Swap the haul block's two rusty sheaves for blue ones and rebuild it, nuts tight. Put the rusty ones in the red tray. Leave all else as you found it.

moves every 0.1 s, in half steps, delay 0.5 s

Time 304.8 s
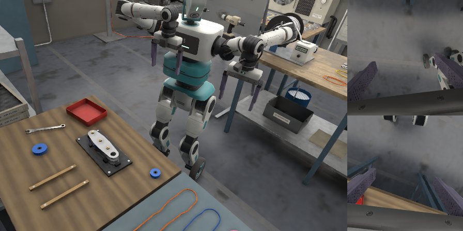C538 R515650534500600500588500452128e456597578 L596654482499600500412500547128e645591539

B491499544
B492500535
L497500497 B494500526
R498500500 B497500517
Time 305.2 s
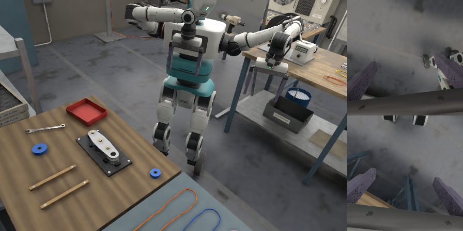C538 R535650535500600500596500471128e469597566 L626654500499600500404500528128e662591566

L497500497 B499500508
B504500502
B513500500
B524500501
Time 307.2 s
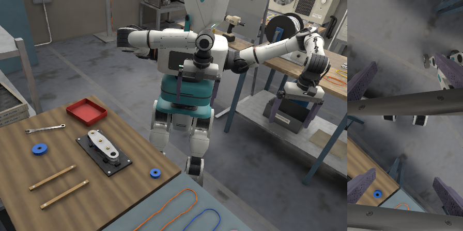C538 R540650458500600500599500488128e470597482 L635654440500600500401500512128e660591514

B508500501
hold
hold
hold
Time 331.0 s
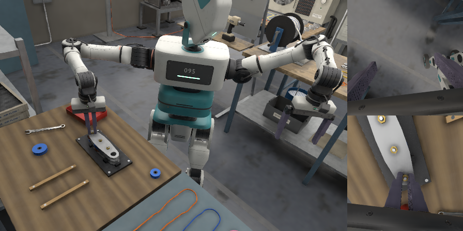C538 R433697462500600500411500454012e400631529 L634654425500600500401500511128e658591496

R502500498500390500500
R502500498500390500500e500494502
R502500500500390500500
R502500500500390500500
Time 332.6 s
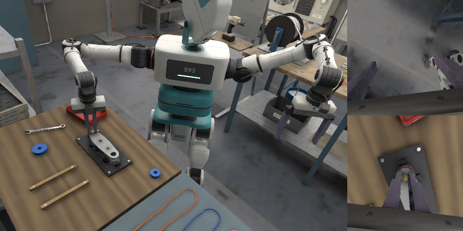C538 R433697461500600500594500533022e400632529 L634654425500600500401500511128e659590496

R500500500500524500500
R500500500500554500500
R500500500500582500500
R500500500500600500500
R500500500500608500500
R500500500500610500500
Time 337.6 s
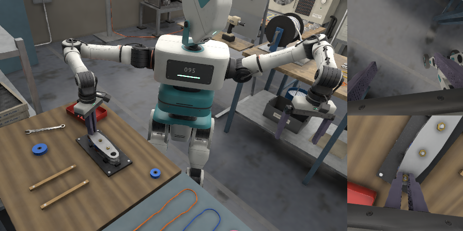C538 R433697462500600500485500401012e400632529 L634654425500600500401500511128e659590496

R500500500500390500500
R500500500500390500500
R500500500500390500500
R500500500500398500510
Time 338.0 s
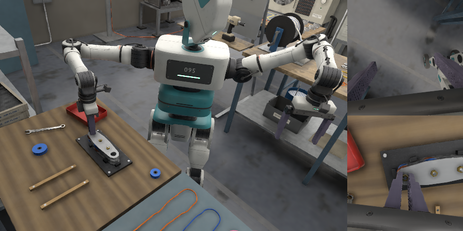C538 R433697462500600500571500429012e400632529 L634654425500600500401500511128e659590496

R500500500500436500507
hold
hold
R500500500500500500500
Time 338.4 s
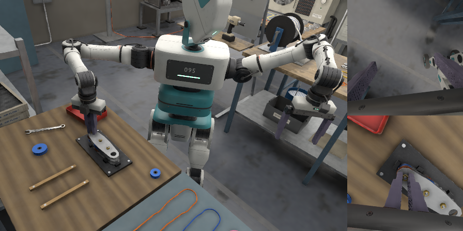C538 R433697462500600500600500505012e400632529 L634654425500600500401500511128e659590496

hold
hold
hold
hold
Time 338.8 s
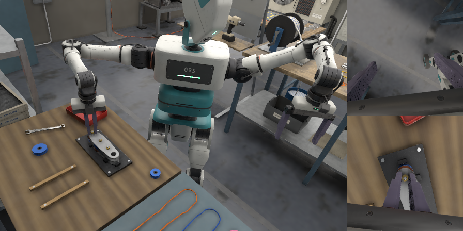C538 R433697461500600500594500533021e400632529 L634654425500600500401500511128e659590496

R500500500500526500500
R500500500500554500500
R500500500500580500500
R500500500500600500500
R500500500500608500500
R500500500500610500500
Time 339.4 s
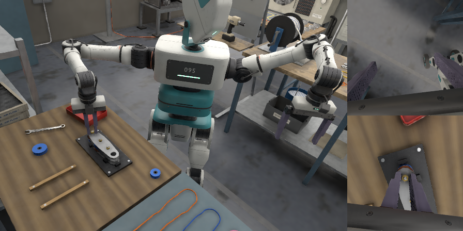C538 R433697461500600500597500526019e400632529 L634654425500600500401500511128e659590496

R500500500500610500500
R500500498500610500500
R502500500500610500500
R500500500498610500500
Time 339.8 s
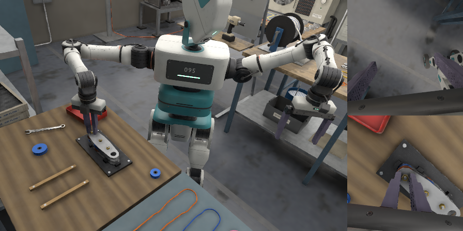C538 R433697462500600500585500448019e400633529 L634654425500600500401500511128e659590496

R500500500498610500500
R500500500500610498500
R500500500500610498500
R500500500500610500500
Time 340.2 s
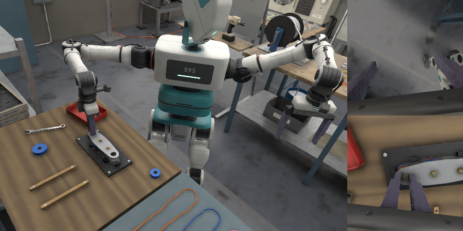C538 R433697461500600500529501404019e400633528 L634654425500600500401500511128e659590496

R500500500500610500500
R500500500500610500500
R500500500500610500500
R500500500500610500500
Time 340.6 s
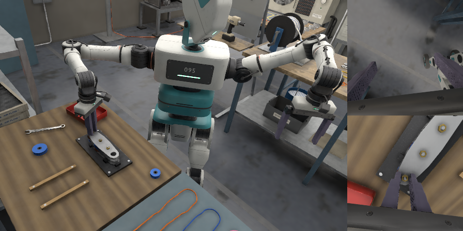C538 R433697461500600500440500420019e400633529 L634654425500600500401500511128e659590496

R500500500500610500500
R500500500500610500500
R500500500500610500500e500492500 Le500500500
R500500500500610500500
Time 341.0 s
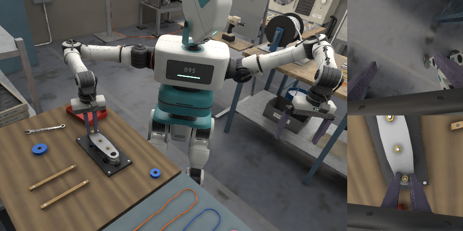C538 R433697461500600500400500491019e400633529 L634654425500600500401500511128e659590496

R500498500500612500500
R500502502500610500500
R500500500500610500500
R500500498500602500481
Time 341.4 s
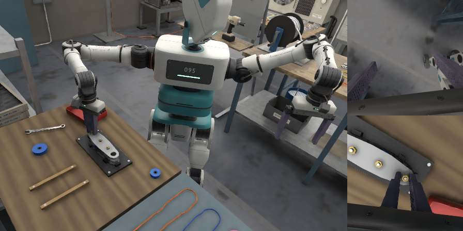C538 R433697462500600500419500559019e400633529 L634654425500600500401500511128e659590496

R500500500500560500500
R500500500500512500500
R500500500500476500500
R500500500500452500500
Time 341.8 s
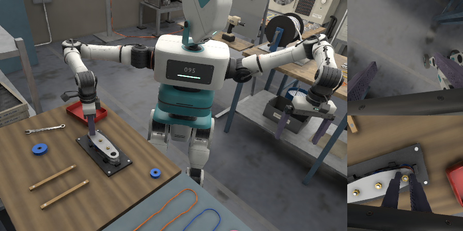C538 R433697461500600500490500600019e400633529 L634654425500600500401500511128e659590496

R500500500500424500500
R500500500500402500500
R500500500500392500500
R500500498500390500500
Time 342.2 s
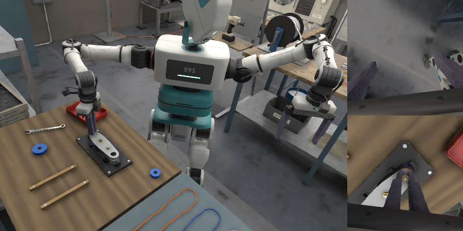C538 R433697462500600500504500600012e400633529 L634654425500600500401500511128e659590496

R500500498500390500500
R500500500500390500500
R500500500500390500500
R500500500500390500500
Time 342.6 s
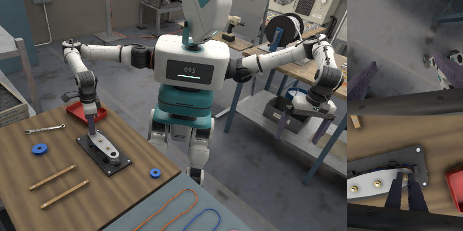C538 R433697462500600500444500583012e400633529 L634654425500600500401500511128e659590496

R500500498500390500500
R500500498500390500500
R500500498498390500500
R500500500498390500500
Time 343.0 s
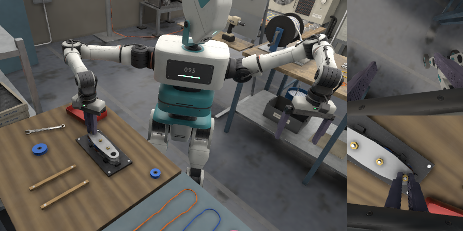C538 R433697462500600500400500504012e400633528 L634654425500600500401500511128e659590496

R500500500500390500500
R500500498500390500500
R500500498500390500500
R500500498500390500500e500492500 Le500500502
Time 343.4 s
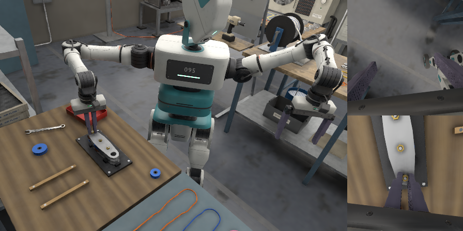C538 R433697462500600500430500428012e400633529 L634654425500600500401500511128e659590496

R500500500500390500500
R500500500500384500500
R500500500500388500500
R500500500500390500500
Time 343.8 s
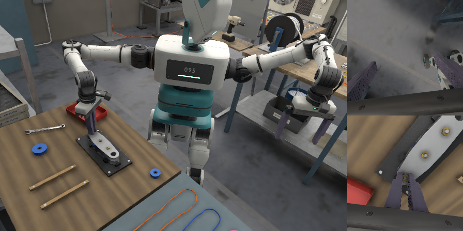C538 R433697462500600500505500400012e400633529 L634654425500600500401500511128e659590496

R500500500500390502500
R500500498500390502500
R500500500500390500500
R500500500500398500510
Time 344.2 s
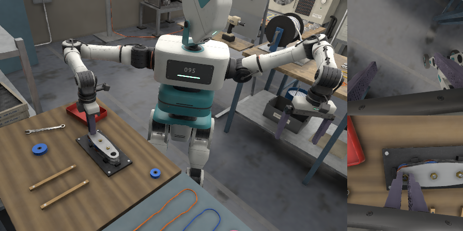C538 R433697462500600500578500437012e400632529 L634654425500600500401500511128e658590496

R500500500500436500507
hold
hold
R500500500500500500500
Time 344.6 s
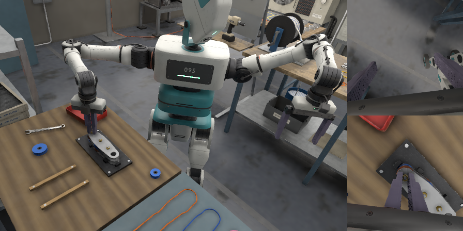C538 R433697462500600500600500505012e400633529 L634654425500600500401500511128e658590496

hold
hold
hold
hold
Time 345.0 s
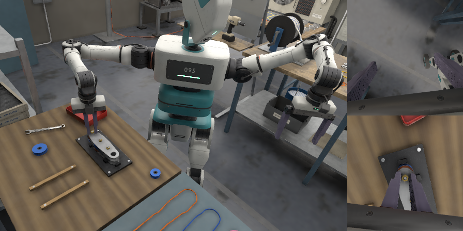C538 R433697461500600500594500533019e400633529 L634654425500600500401500511128e658590496

R500500500500526500500
R500500500500556500500
R500500500500580500500
R500500500500598500500
R500500500500608500500
R500500500500610500500
R500500500500610500500
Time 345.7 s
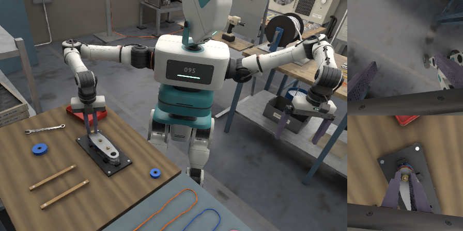C538 R433697462500600500599500513019e400633529 L634654425500600500401500511128e658590496

R502500500500610500500
R500500500500610500500
R500500500500610500500
R500500500500610500500
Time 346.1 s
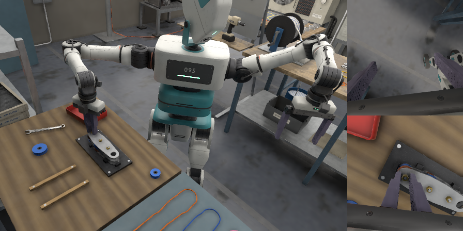C538 R433697461500600500573500431019e400633529 L634654425500600500401500511128e658590496

R500500500498610500500
R500500500498610500500
R500500500500610498500e500492502 Le500500500
R500500500500610498500
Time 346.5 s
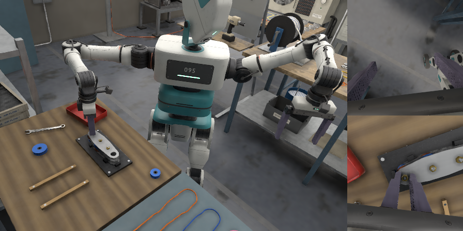C538 R433697461500600500508500400019e400633528 L634654425500600500401500511128e658590496

R500498498498612500500
R500502502500612500500
R500500500500610500500
R500500498500610500500
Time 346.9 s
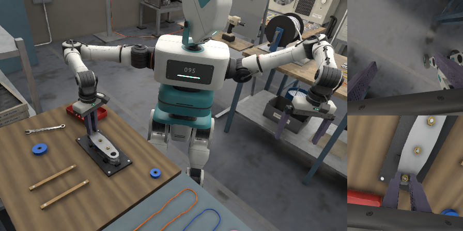C538 R433697461500600500425500434019e400633529 L634654425500600500401500511128e658590496

R500500500500610500500
R500500500500610500500
R500500500500610500500
R500500500500610500500
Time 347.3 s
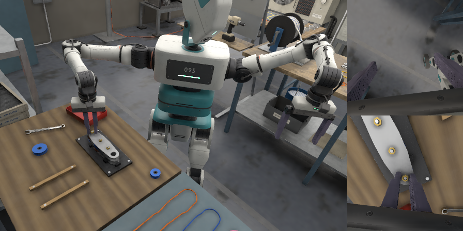C538 R433697461500600500400500502019e400633529 L634654425500600500401500511128e658590496

R500500500500610500500
R500500500500610500500
R500500500500602500481
R500500500500560500500
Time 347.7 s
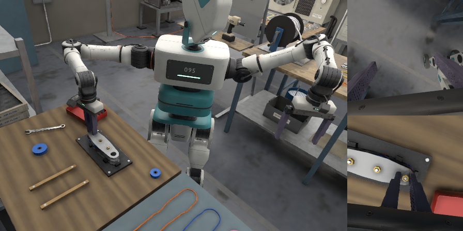C538 R433697461500600500442500582019e400633529 L634654425500600500401500511128e658590496

R500500500500512500500
R500500500500476500500
R500500500500452500500
R500500500500424500500
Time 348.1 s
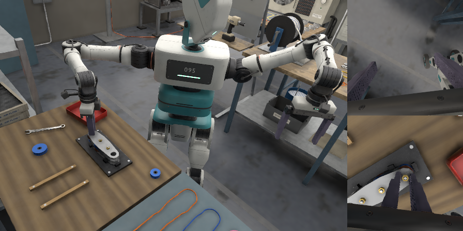C538 R433697461500600500515500599019e400633529 L634654425500600500401500511128e658590496

R500500500500402500500
R500500500500392500500
R500500498500390500500
R500500500500390500500
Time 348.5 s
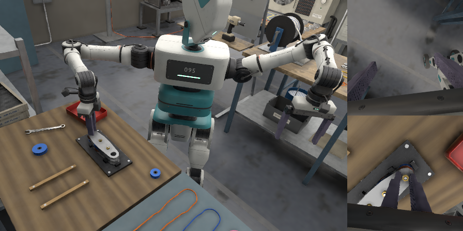C538 R433697461500600500498500600019e400633529 L634654425500600500401500511128e658590496

R500500500500390500500
R500500500500390500500
R500500498500390500500e500492502 Le500500500
R500500498500390500500
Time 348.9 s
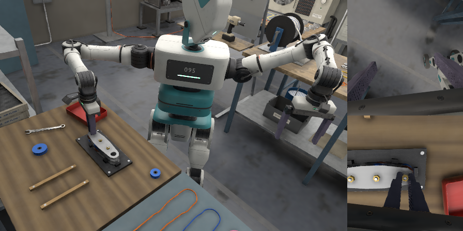C538 R433697462500600500428500569014e400633528 L634654425500600500401500511128e658590496

R500500498500388500500
R500500498500390500500
R500500498500390500500
R500500498500390500500
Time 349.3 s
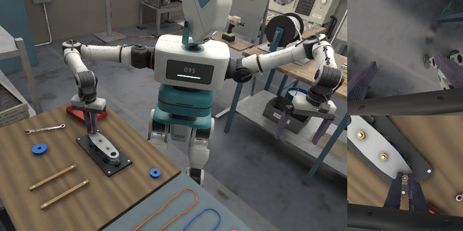C538 R433697462500600500401500484014e400633528 L634654425500600500401500511128e658590496

R500500500500390500500
R500500500500390500500
R500500498500390500500
R500500498500390500500
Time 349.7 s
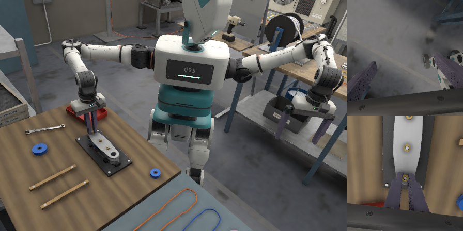C538 R433696462500600500446500416014e400632528 L634654425500600500401500511128e659590496

R500500498500390500500
R500500500500390500500
R500500500500390500500
R500500500500390500500
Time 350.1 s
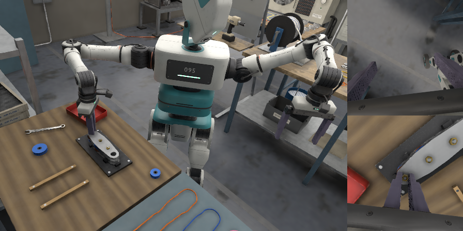C538 R433696462500600500516500401014e400633529 L634654425500600500401500511128e659590496

R500500500500390500500
R500500500500390500500
R500500500500398500510
R500500500500436500505
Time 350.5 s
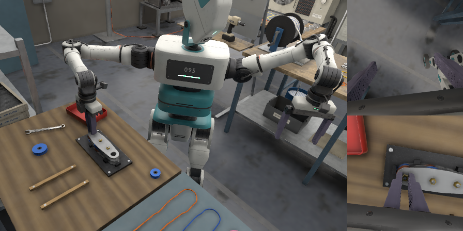C538 R433696462500600500584500446014e400633529 L634654425500600500401500511128e659590496

hold
hold
R500500500500500500500
hold
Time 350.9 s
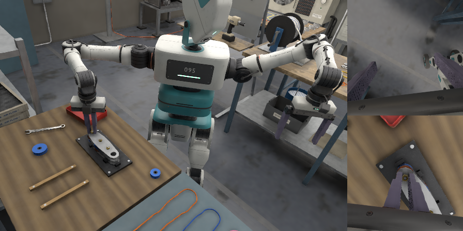C538 R433696462500600500596500529014e400633529 L634654425500600500401500511128e659590496

hold
hold
hold
R500500500500526500500
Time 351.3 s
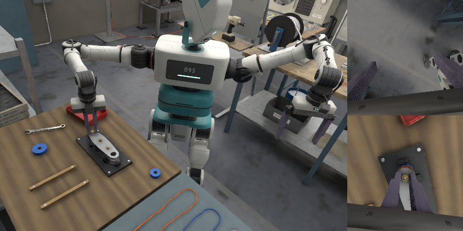C538 R433696461500600500594500533019e400633529 L634654425500600500401500511128e659590496

R500500500500554500500
R500500500500580500500
R500500500500600500500
R500500500500608500500
R500500500500610500500
R502500500500610500500
R502500500500610500500
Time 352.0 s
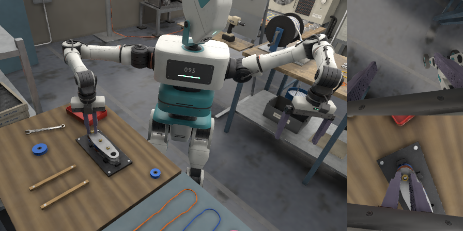C538 R433696461500600500600500497019e400633529 L634654425500600500401500511128e659590496

R500500500500610500500
R498500500500610500500
R500500500500610498500
R500500500498610498500
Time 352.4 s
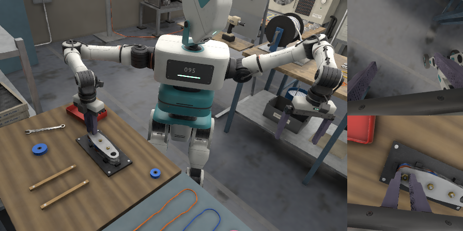C538 R433696461500600500573500431019e400633529 L634654425500600500401500511128e659590496

R500500500500610500500
R500500500500610500500
R500500498500610500500
R500500500500610500500
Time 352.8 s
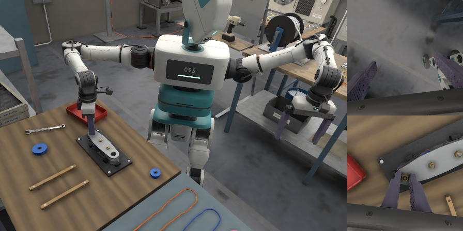C538 R433696462500600500498500400019e400634528 L634654425500600500401500511128e658590496

R500500500500610500500
R500500500500610500500
R500500500500610500500
R500500500500610500500
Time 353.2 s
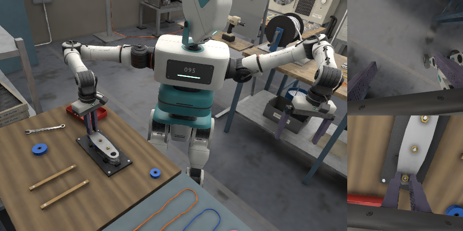C538 R433696461500600500425500434019e400634528 L634654425500600500401500511128e659590496

R500500500500610500500
R500500500500610500500
R500500500500610500500
R500500500500602500500e500492502 Le500500500
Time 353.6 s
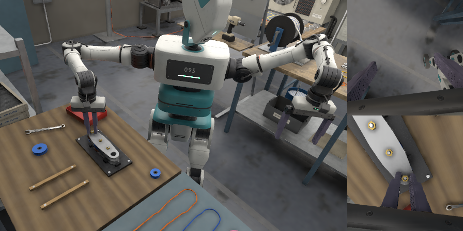C538 R433696461500600500402500522019e400634528 L634654425500600500401500511128e659590496

R500500500500562500500
R500498500500522500500
hold
R500500500500500500481
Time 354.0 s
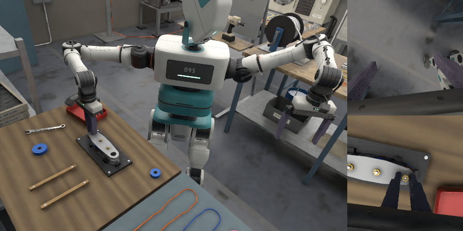C538 R433696461500600500451500587019e400634528 L634654425500600500401500511128e659590496

hold
hold
hold
hold
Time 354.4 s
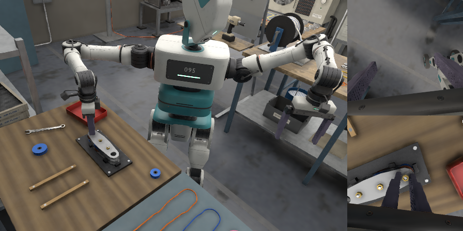C538 R433696462500600500477500597019e400633529 L634654425500600500401500511128e659590496

hold
R500500500500492500500
R500500500500452500500
R500500500500412500500
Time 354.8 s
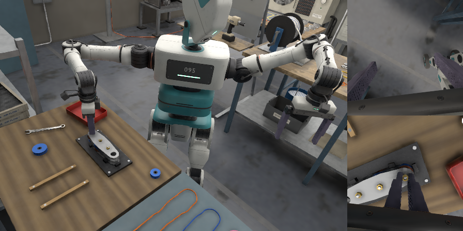C538 R433696462500600500477500597012e400633529 L634654425500600500401500511128e659590496

R500500498500394500500
R500500498500390500500
R500500498498390500500
R500500498498390500500
R500500498500390500500
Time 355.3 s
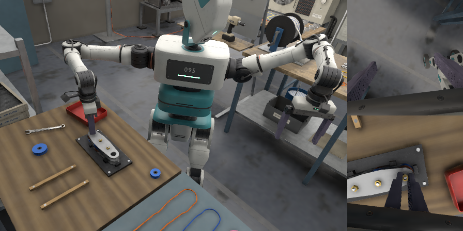C538 R433696462500600500445500584012e400633529 L634654425500600500401500511128e659590496

R500500498500390500500
R500500498498390500500
R500500498498390500500
R500500498500390500500
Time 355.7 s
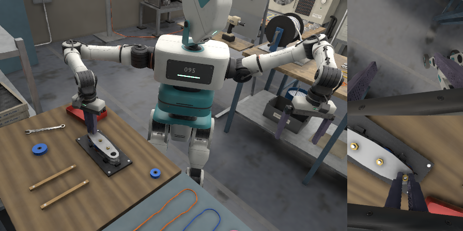C538 R433696462500600500401500516012e400633529 L634654425500600500401500511128e659590496

R500500498500390500500
R500500498500390500500
R502500498500390500500
R502500498500390500500
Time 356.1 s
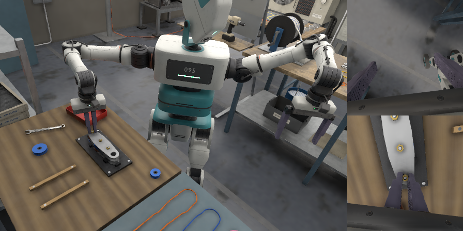C538 R433696462500600500429500430012e400634529 L634654425500600500401500511128e659590496

R502500498500390500500
R502500500500390500500
R500500500500390500500
R500500500500390500500
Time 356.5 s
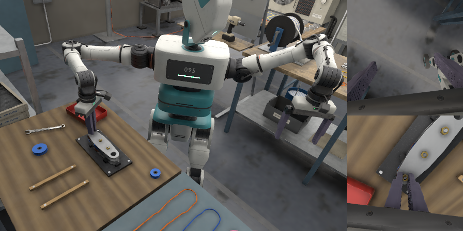C538 R433696462500600500504500400012e400634528 L634654425500600500401500511128e659590496

R500500500500398500500
R500494500500436500500
R500488500
hold
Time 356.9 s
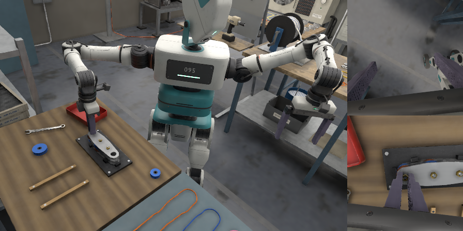C538 R433696461500600500577500436012e400634528 L634654425500600500401500511128e659590496

hold
R500500500
hold
R500498500
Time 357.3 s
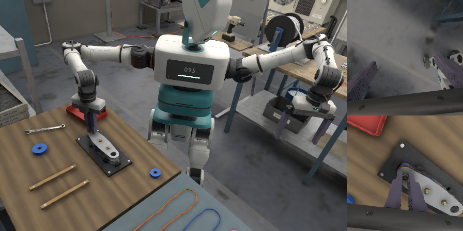C538 R433695461500600500595500470012e400634529 L634654425500600500401500511128e659590496

R500492500
R498484502500502500500
R487484512500516500500
R474488525500532500500
R463500539500538500500
R456512544500538500500
